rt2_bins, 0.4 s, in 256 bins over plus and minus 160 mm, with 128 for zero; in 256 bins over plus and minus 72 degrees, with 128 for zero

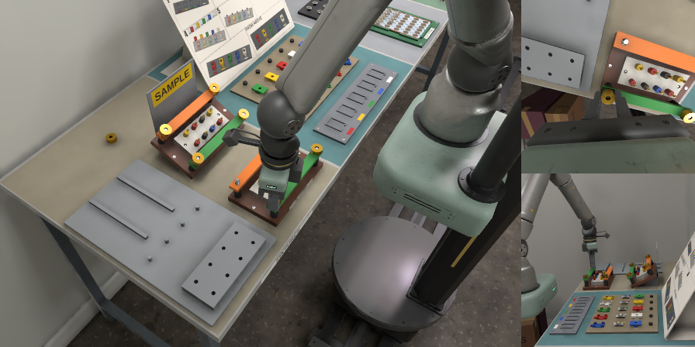R 262 393 71, 0 0 -100, 35 -94 0, 24. Base. Camera 18 841 755, 34 -54 -77, -84 -55 2

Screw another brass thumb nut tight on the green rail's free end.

0 128 128 128 128 128 36 216 128 128 128
